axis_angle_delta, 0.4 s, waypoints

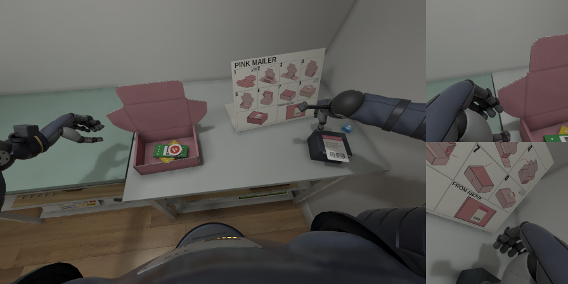R 466 -494 924, -6 -25 -97, 92 -40 4, 54, tips 15 12 124, 21 81 125, 4 81 125, -12 82 121, -27 84 109. L 491 304 994, 21 -54 -81, -98 -10 -19, 29, tips 15 -24 124, 21 -69 126, 4 -69 125, -12 -70 121, -28 -72 109. Base. Head -9 56. Camera 120 -11 1411, 55 -9 -83, -16 -99 0

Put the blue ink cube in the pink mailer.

right position: 1.0 -14.4 -1.3; rotation: -0.03 0.04 -1.00 26.3; gripper: 5.4; index: 0.0 0.0 0.0; middle: 0.0 0.0 0.0; ring: 0.0 0.0 0.0; little: 0.0 -0.1 0.0
left position: 4.0 0.7 2.0; rotation: -0.80 0.15 0.59 24.0; gripper: 2.9; thumb: 0.0 0.0 0.0; index: 0.0 0.0 -0.1; ring: 0.0 0.0 0.0; little: 0.0 0.0 0.0
base: 0.0 0.0 0.0
head: 0.1 0.0
